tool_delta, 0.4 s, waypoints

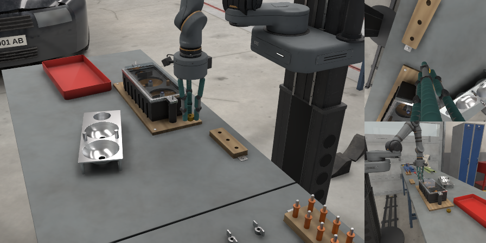R 23 596 1131, 0 100 0, 12 0 -99, 25. Base. Camera 667, 0 48 88, 100 0 0

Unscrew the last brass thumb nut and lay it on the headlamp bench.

R499498552499499500491 B500500500
